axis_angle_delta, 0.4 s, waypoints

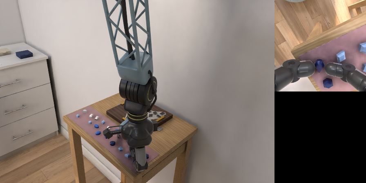R 588 -85 891, 0 0 -100, 60 80 0, 16, tips 0 -21 158, 30 124 157, 0 18 160, -30 124 157. Camera 155 -405 1449, 70 53 -48, 61 -79 3

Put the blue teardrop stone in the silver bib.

position: 0.0 0.0 -0.2; gripper: 1.3; thumb: 0.0 0.1 0.0; index: 0.0 0.1 -0.1; middle: 0.0 -0.1 0.1; ring: 0.0 0.1 -0.1
